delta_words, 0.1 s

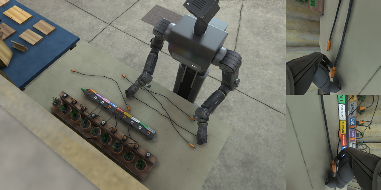R -110 1313 771, -59 77 26, -42 -1 -91, 15, tips 14 20 90, 14 59 91, 6 37 62, -8 34 56, -18 33 50. L 403 1313 406, 52 76 -38, 59 0 81, 15, tips 14 -20 90, 14 -59 91, 6 -36 62, -9 -34 55, -18 -33 50. Base. Camera 1314, 0 87 50, 100 0 0

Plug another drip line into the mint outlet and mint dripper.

R right 1 down 2 tipaway 0 close 2t500502500i500497500m500500499r500500499l500500500 L down 2 tipaway 0 close 2t500497500i500502500m500500500l500499500 B500500500
